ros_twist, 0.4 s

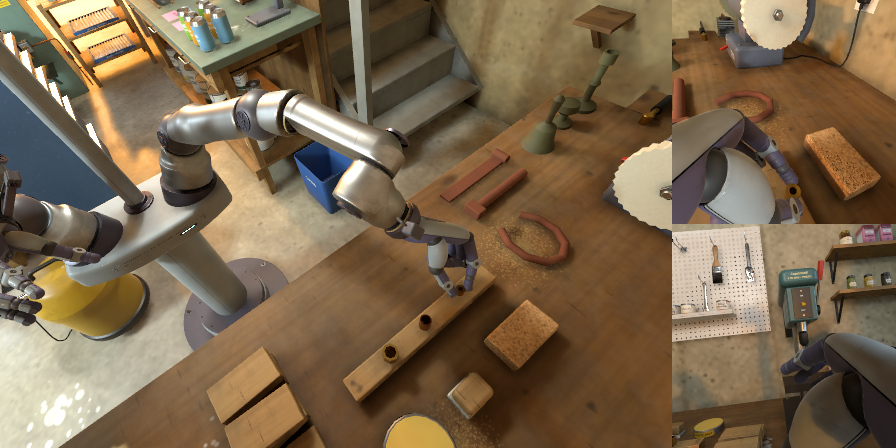R 424 -68 219, 66 56 -50, 74 -40 54, 106, tips 16 -12 136, 28 115 137, 5 116 138, -18 116 134. L 784 437 66, 59 -19 -78, -17 -98 12, 0, tips 17 -37 136, 24 -64 138, 5 -32 82, -11 -28 72. Camera 888 171 611, -53 27 -80, 60 79 -12

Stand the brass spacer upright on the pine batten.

right_twist: {linear: {x: 0.000, y: 0.000, z: 0.000}, angular: {x: 0.00, y: 0.00, z: 0.00}}
right_gripper: {position: 0.106}
right_thumb: {thumb_x: 0.000, thumb_y: 0.000, thumb_z: 0.000}
right_index: {index_x: 0.000, index_y: 0.000, index_z: 0.000}
right_middle: {middle_x: 0.000, middle_y: 0.000, middle_z: 0.000}
right_ring: {ring_x: 0.000, ring_y: 0.000, ring_z: 0.000}
left_twist: {linear: {x: -0.001, y: -0.004, z: -0.036}, angular: {x: 0.00, y: 0.00, z: -0.02}}
left_gripper: {position: 0.000}
left_thumb: {thumb_x: 0.000, thumb_y: 0.000, thumb_z: 0.000}
left_index: {index_x: 0.000, index_y: 0.000, index_z: 0.000}
left_middle: {middle_x: 0.000, middle_y: -0.001, middle_z: 0.003}
left_ring: {ring_x: 0.000, ring_y: 0.000, ring_z: 0.003}
